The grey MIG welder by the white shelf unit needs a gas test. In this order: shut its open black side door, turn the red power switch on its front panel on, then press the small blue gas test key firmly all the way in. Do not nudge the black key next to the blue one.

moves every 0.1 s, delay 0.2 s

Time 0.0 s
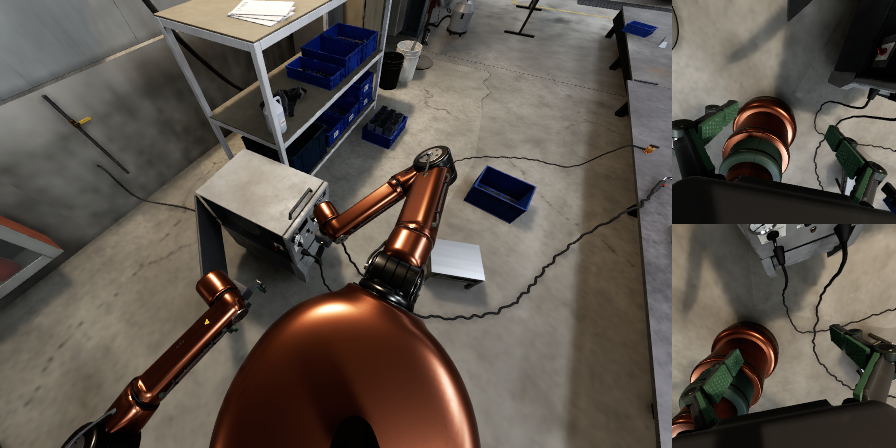C558 R493720354500600500551500586138e573618371 L422712292500600500551500586138e382652212

hold
R500502500 L500502500
R500508499e503516498 L500508500e502516500
R500517499e512546491 L500517500e503530500
R499526500500499499500e524597474 L501527499e503543500
R509520525508496495500e528641453 L500534499e503547500
R518510545515494491500e519657440 L500534500500500500500e502547501
R524505551517495489500e501653434 L500533500e501546502
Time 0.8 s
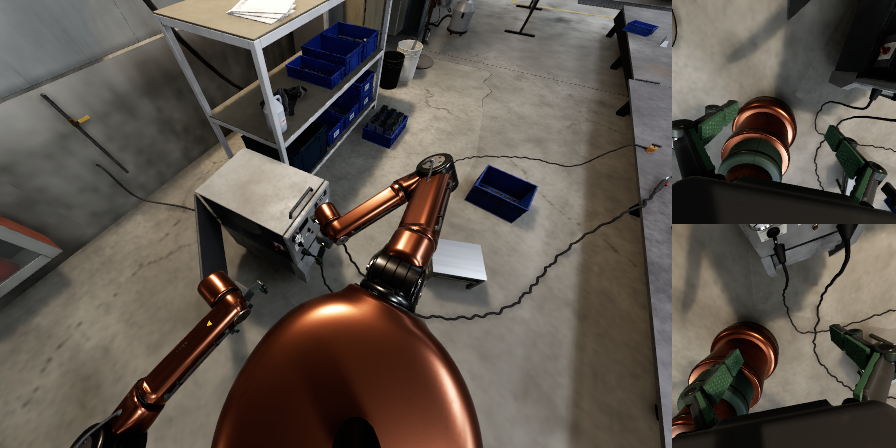C558 R494721353500600500549500587138e581637364 L424713291500600500551500586138e385658211

R516521521507500493500e484642431 L500532500e501544502
R499543481494505500500e474628429 L500529500e500542503
R487556457487507505500e473606435 L500528500e500541503
R485554460488506504500e479577454 L500527499e500541503
R490545475492503501500e487552475 L500527500e500541503
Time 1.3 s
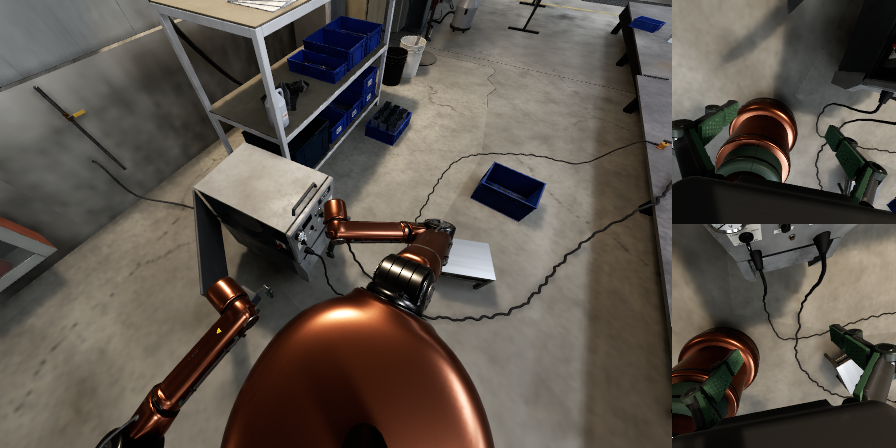C558 R505718358506600507547491588138e584680333 L430714287500600500551500586138e392664208

R496535489e492536492 L500524500e501541504
R499526496e495528500 L500518500e500538506
R500514498499500499500 Le502528505
hold
L500500500
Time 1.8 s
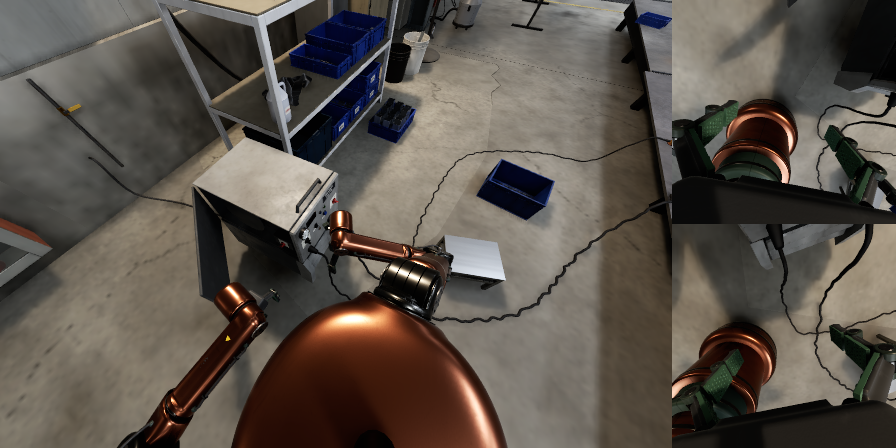C558 R508723346504600498550500586138e587685323 L437712283500600500551500586138e398668205

hold
hold
hold
R501501501500500500460 L499500500500500500460
R502502505501500501460e506494502 L494499499502500501460e492492494
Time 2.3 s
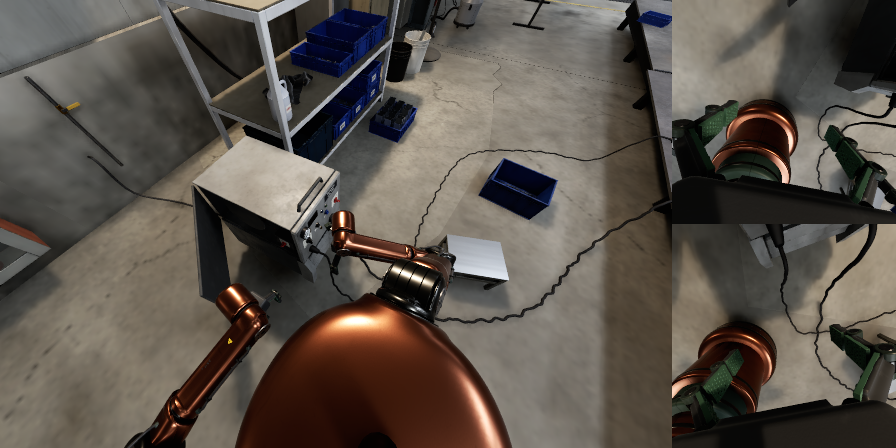C558 R509722345504600498551500586138e588684323 L437711283500600500551500586138e400668205

R503503512503499502460e513486506 L485498499505500501460e482482487
R506506524505498504460e523473513 L472496498509500502460e471469473
R508508535507496505460e531462517 L458493497513500502460e470469458
R511512546509495507460e533462510 L444491497517500502460e474476443
R512513553511494509460 L435489496520500502460e484487431
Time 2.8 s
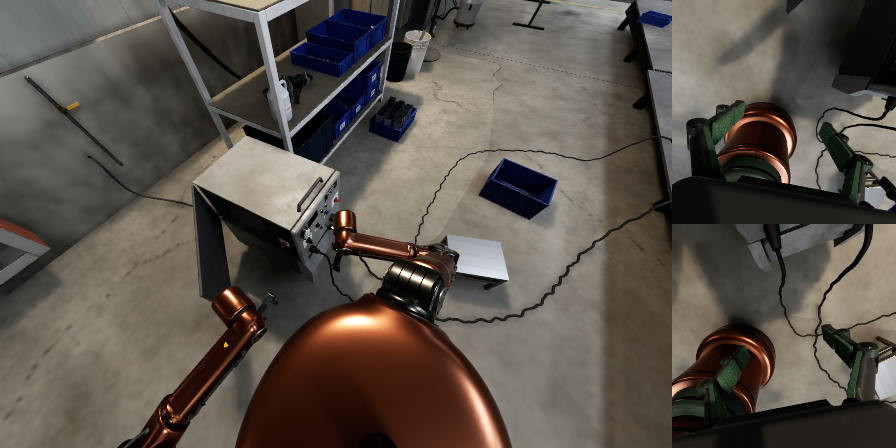C558 R510723350502600501550498587111e593677327 L432711283499600506551496586114e393661199

R512513554512494511460 L428489496522500502460e494498425
R512512552514493512460 L426488495523500503460
R511510546516493513460 L424488495524500504460
R509509540517492513460 L424488495524500504460
R508508535518492514500 L424488496524500504460
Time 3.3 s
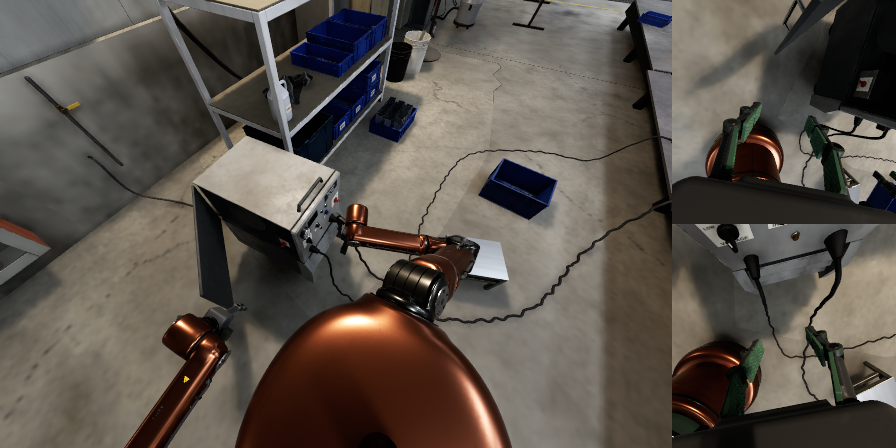C558 R514728368491599513544493590070e602669325 L409707282497595530551476583073e389658177

R507507532518491514500 L427489498523500504460
R507506531518491514500 L433492505520499504460
R507506530518491514500 L442496513517499503463
R507506530518492514500 L455502528513499502500e500507509
R507506530518492515500 L468507540
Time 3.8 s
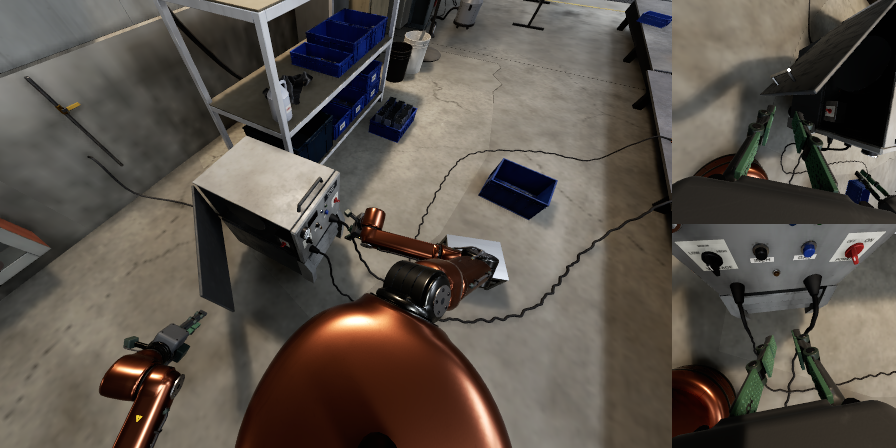C558 R517732383469589533535478591030e612668310 L377702282493580559553453571023e392657154

R507506529518491515500 L482511550505500501500
R507506530519491515500 L494514554
R507506529519491514500 L508514553501499502500
R507506529518492514500 L521512549
R507506529518492514500 L535510543500499502500
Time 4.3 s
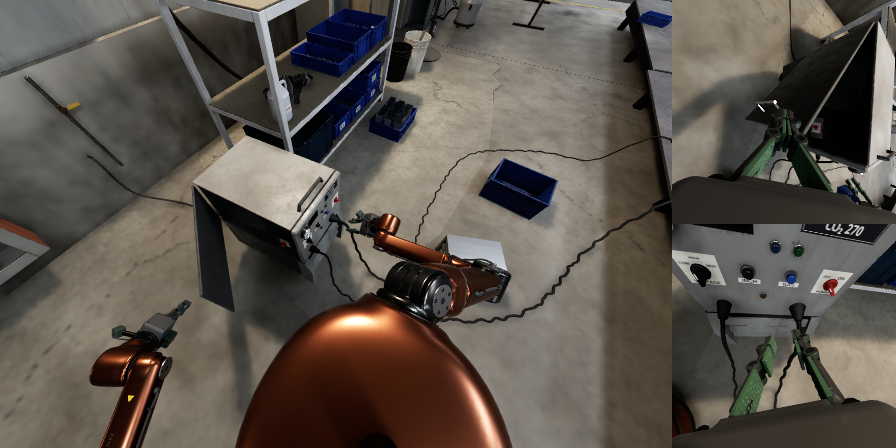C558 R520734395448571547530463588030e615668301 L367705298492574567554447566000e391661168

R507506529518492515500 L546508538500499503500
R507506529518492515500 L552507535500499503500
R507505529518492515500 L554505533e518522533
R508505529517492514500 L554503533500499502500e518519534
R507505529517492514500 L554502533e518516536
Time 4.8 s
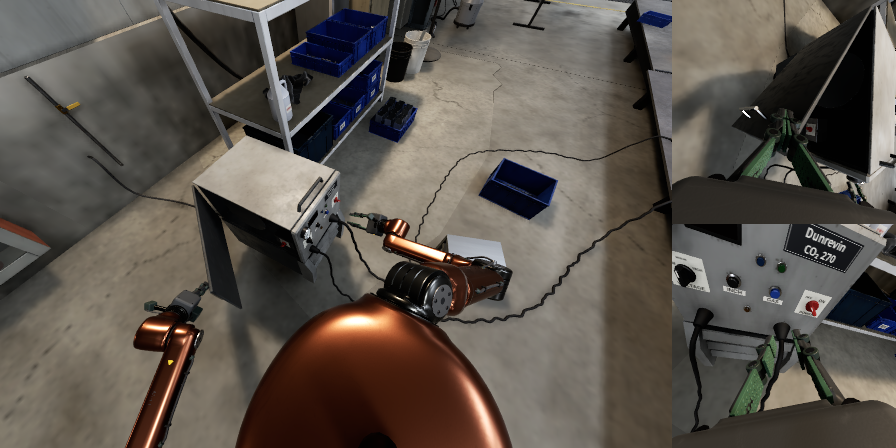C558 R522737407430547555529448581030e615665308 L381709314488574566554449566000e397670183

R504505530517492513500 L553501534e519515538
R498505531516492513500 L551501535e520513540
R491504532515492512500 L549500537e521511542
R484504532514493511500 L548500539e522508544
R480504531512494509500 L547500541e523506546
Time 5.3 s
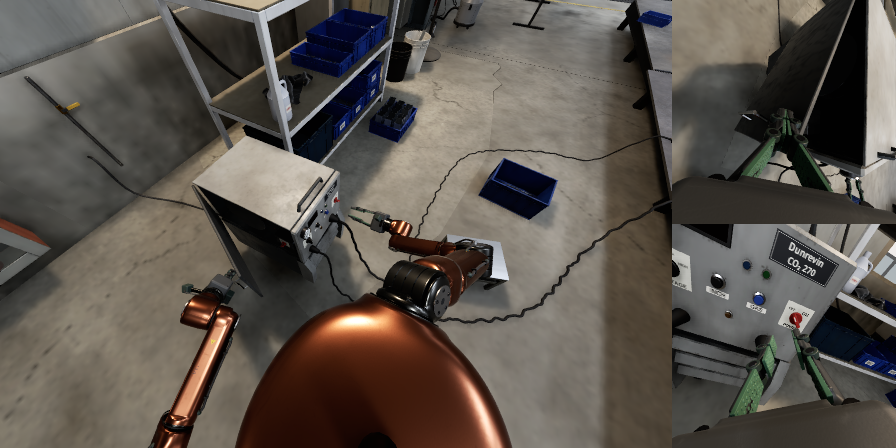C558 R523740418418520554531436571030e604668325 L402710327487574566555450567000e404676198

R479503528510495508500 L546500542500500500500e524503547
R482502522508496506500 L544499543e525501547
R487501515 L542499544e527498547
R492501508503499502500 L539499544e527495546
R496500504 L536499543e527493544
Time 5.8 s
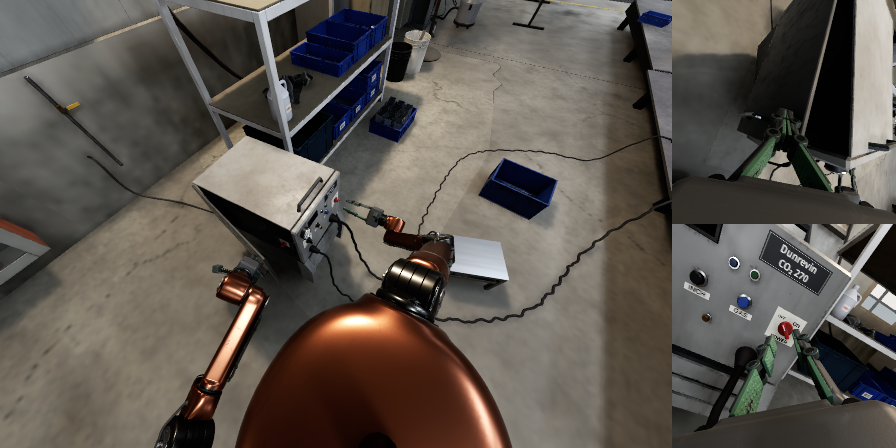C558 R517741429413503549533430564030e586677334 L419710342487574566555450567000e412678212

L531499540e525492540
L527499536e523491535
L521499530e519491529
L517499525
L512500518
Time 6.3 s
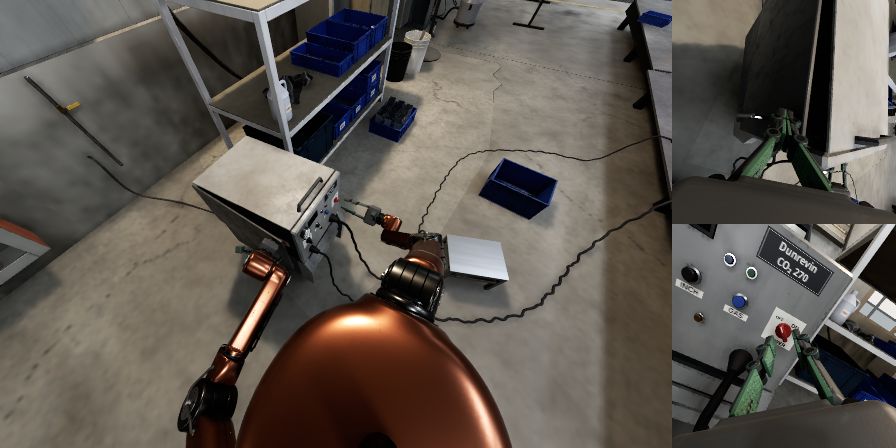C558 R515742431412500548534429562030e581679336 L433710360487574566555450567000e424674232

L509500513
hold
L503499503
hold
hold
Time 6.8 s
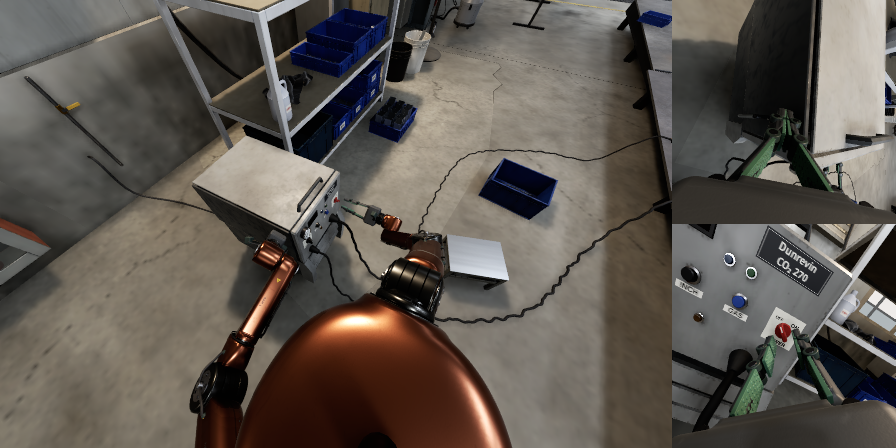C558 R515742431412500548534429562030e581679336 L438710367487574566555450567000e427673237

R498500500 L499498495
R496500501 L498497488
R493500502 L497496477
R490500504 L499494466500500500540
R487500505 L502491454500500500540e483516465
R485499507 L507489446500500500540e483517460
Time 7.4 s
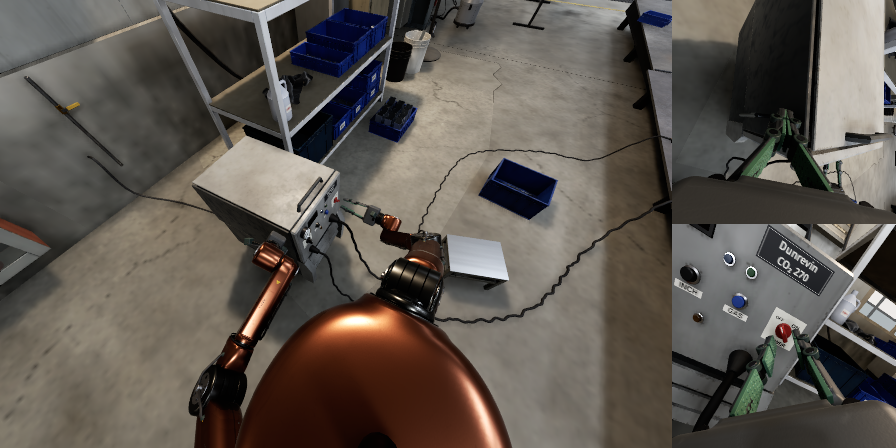C558 R513742432412500548534429562030e579680337 L437710363487574566555450567000e425675232

R485499507 L511488445500500500540
R486499507 L515489449500500500540
R489500505 L514491459499500500540
R492500504 L511493470499500500532
L506496482
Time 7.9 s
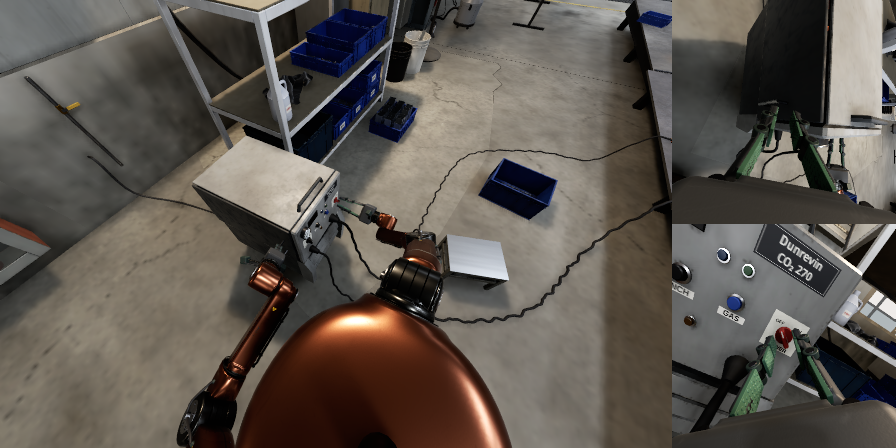C558 R508742435412500548534429562030e575681339 L441705343487573567555449566032e420682218

hold
hold
R500499500500500500470
R500499500
hold
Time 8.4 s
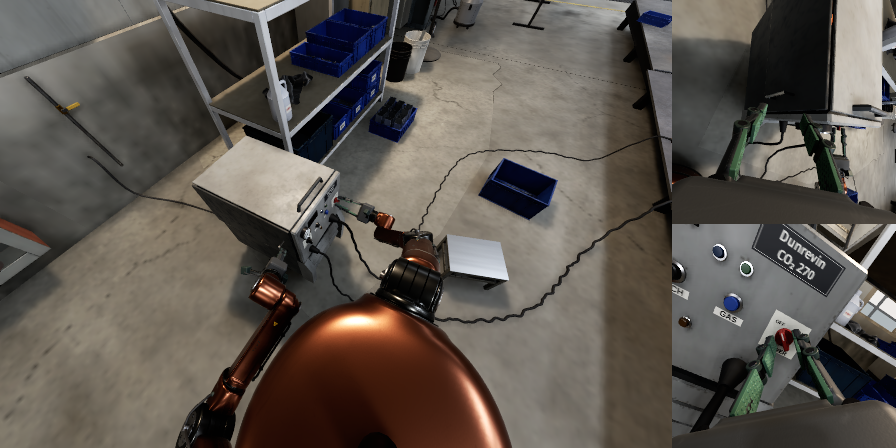C558 R506742435412500548534429562030e574681339 L443704337487574566555450567060e420683215

hold
hold
hold
hold
hold
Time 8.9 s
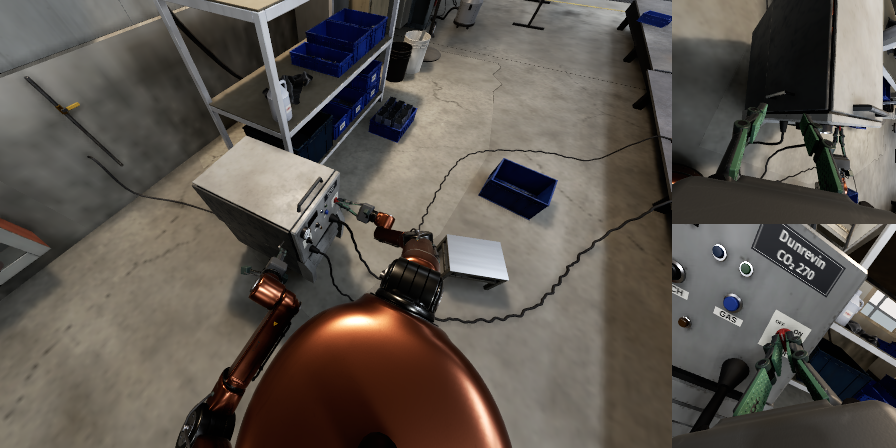C558 R506742435412500548534429562009e574681339 L443704337487574566555450567060e420683215

R500499500499500501500
R500499500489500506500
R500499500477500512500
R500499500462500520500
R500500499450500527500
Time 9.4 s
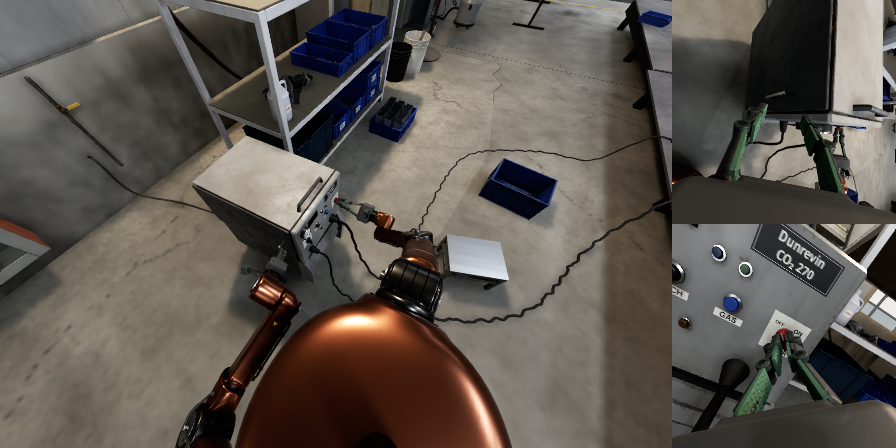C558 R506742435412500548536434566008e574681339 L443704337487574566555450567060e420683215

R500500499442500531500
R500500499438500533500e502491511
R500500499438499534500
R499500499439499533500
R499500499447499529500
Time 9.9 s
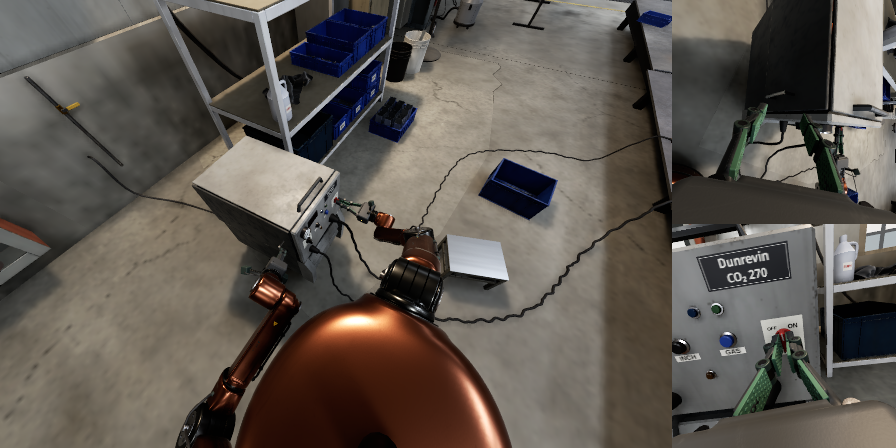C558 R506742436412500548548498587008e575678342 L443704337487574566555450567060e420683215

R499500498458499523500
R499500498473499515500
hold
hold
R499499498498500501500
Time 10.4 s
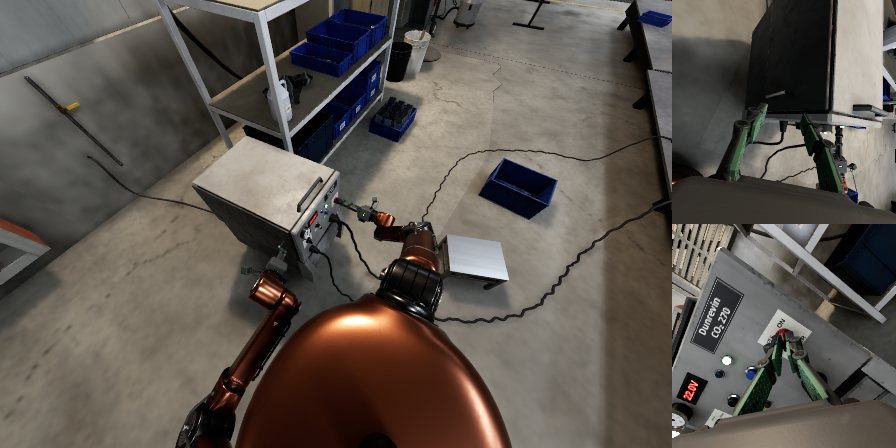C558 R507742436412500548534570562008e574676345 L443704337487574566555450567060e420683215

hold
hold
hold
hold
R499499498499499501517
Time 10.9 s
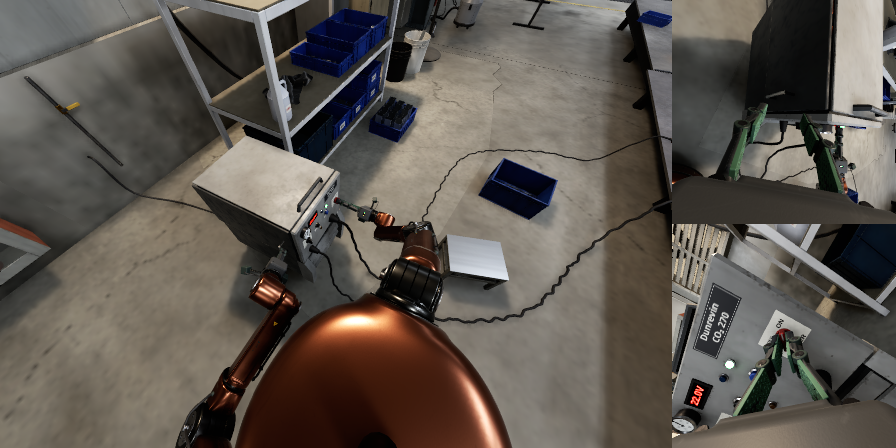C558 R507742436412500548534571561008e575676344 L443704337487574566555450567060e420683215

hold
hold
hold
hold
hold
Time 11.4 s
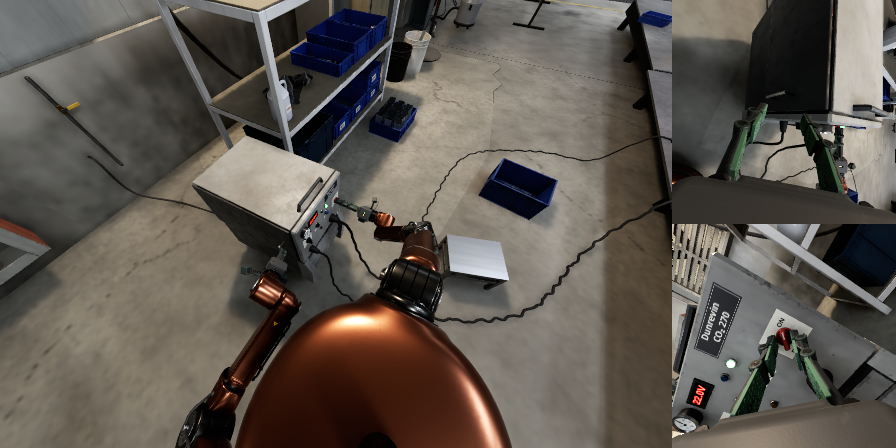C558 R506742435412500548533572561026e575676345 L443704337487574566555450567060e420683215

R502500499
R505500497
R510500494
R515499490501500499500
R517499484501500499474
R515498477502500499500e528488492
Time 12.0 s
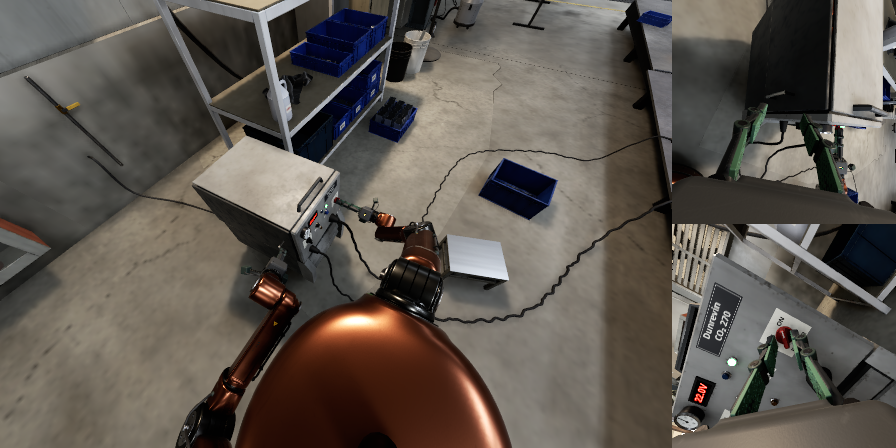C558 R509742434412500548533572561026e577675344 L443704337487574566555450567060e420683215

R506497468
R495496461
R484494459
R475494460
R471494466
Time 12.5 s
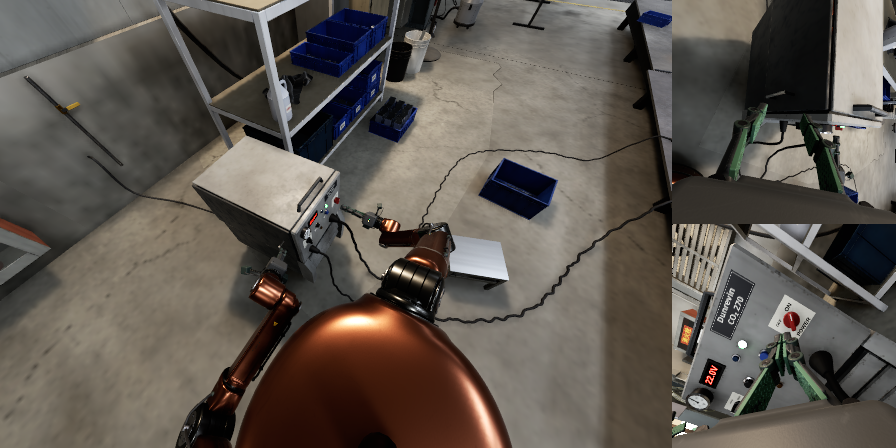C558 R510741422412500548534571562000e589670339 L443704337487574566555450567060e420683215

R470495474
R472496484
R474498493
R478499500
R480499505
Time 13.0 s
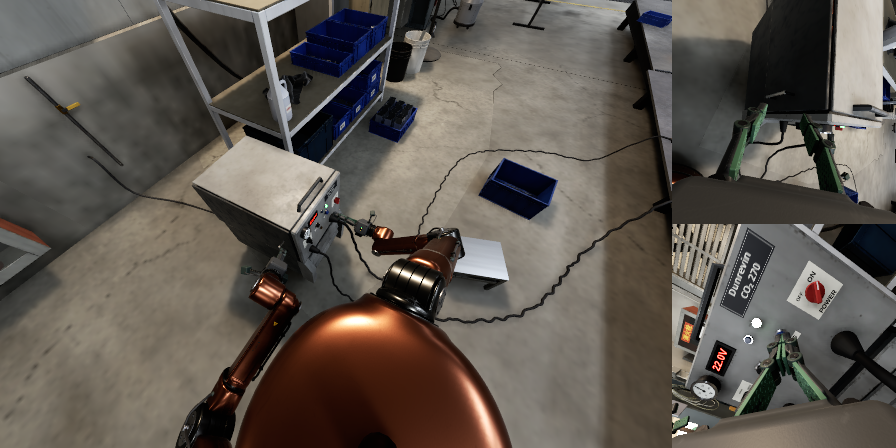C558 R499740412412500548534571562000e592671335 L443704337487574566555450567060e420683215

R483499506
R485499506
R489500505
R491500504
R493500503
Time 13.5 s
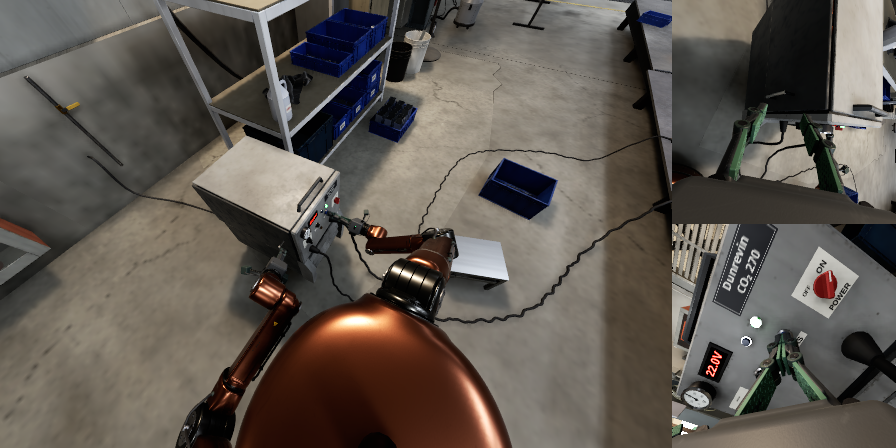C558 R493739414412500548533571562000e589673336 L443704337487574566555450567060e420683215

L500500500
R494500503
hold
R493500503
hold
R494500503
R498500501
R502499499e503496501
R511499494e509493499
R522498489500500499540
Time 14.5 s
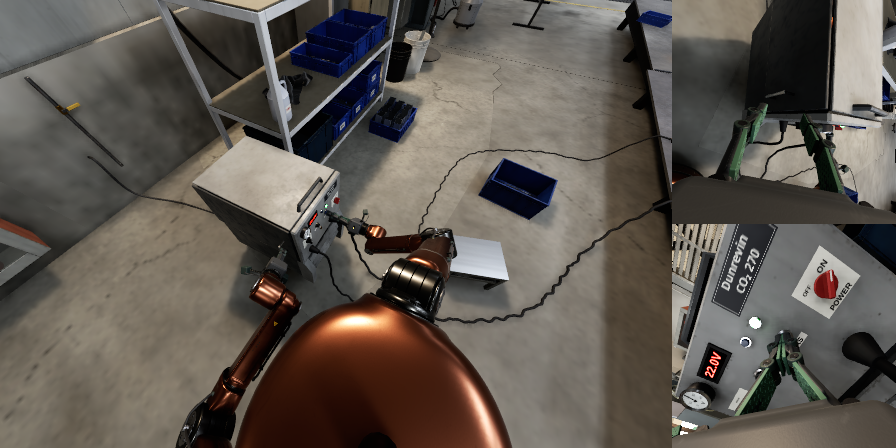C558 R492739415412499548533571562000e588673337 L443704337486574566555450567060e420683215

R536495483500500500540
R545493481500500500540 L500499500
R549492480500500500540 L500500500
R546491482501500500539
R537492486
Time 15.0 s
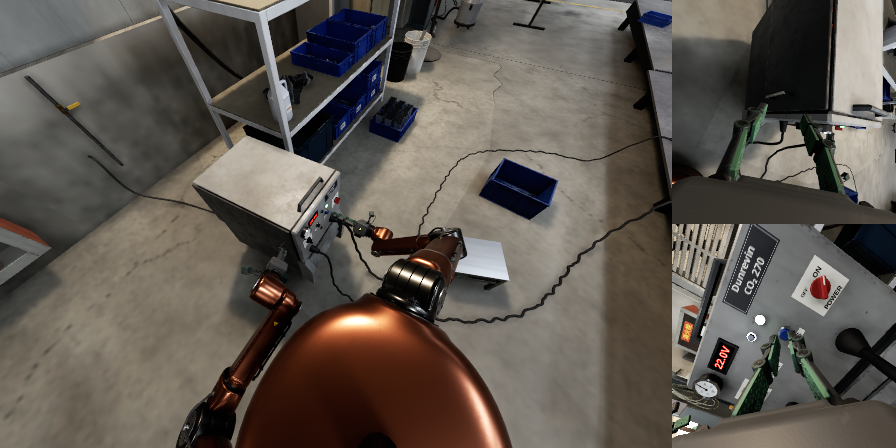C558 R504738409412500548534571562026e598667333 L443704337487574566555450567060e420683215

R525493490
R514496494
hold
hold
hold
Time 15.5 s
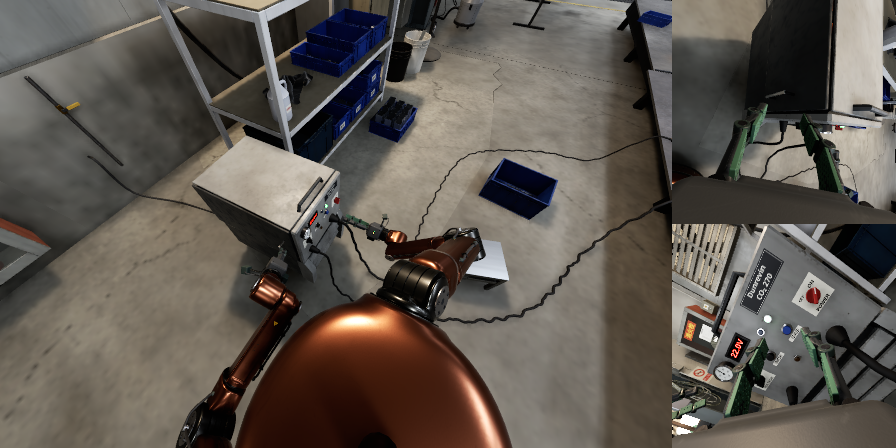C558 R516736405412500548534570562060e604662330 L443704337487574566555450567060e420683215

hold
hold
hold
hold
hold
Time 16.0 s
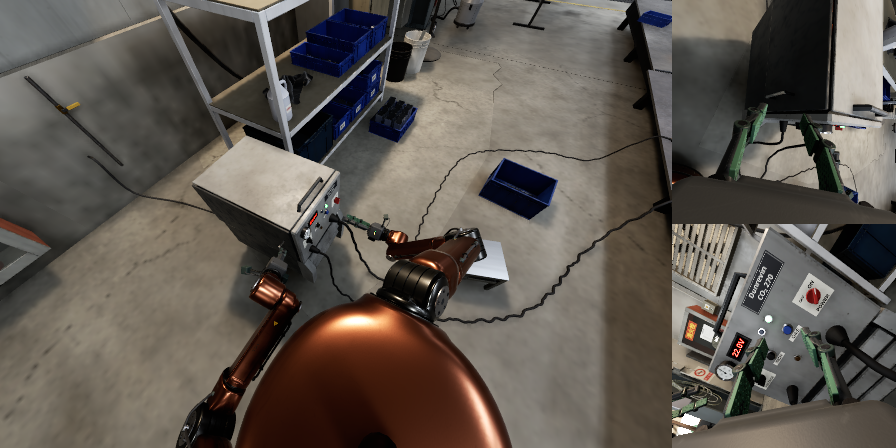C558 R516736404412500548534570562060e604663330 L443704337487574566555450567060e420683215

hold
hold
hold
hold
hold
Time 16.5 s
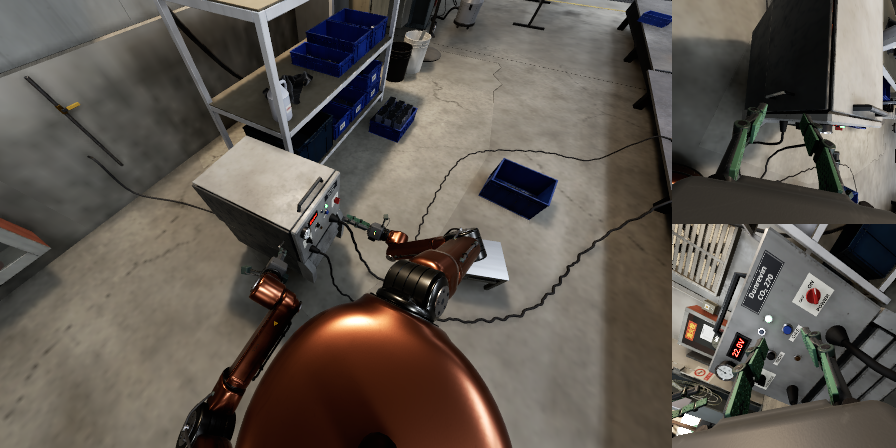C558 R516736404412500548534570563060e604663330 L443704337487574566555450567060e420683215

done
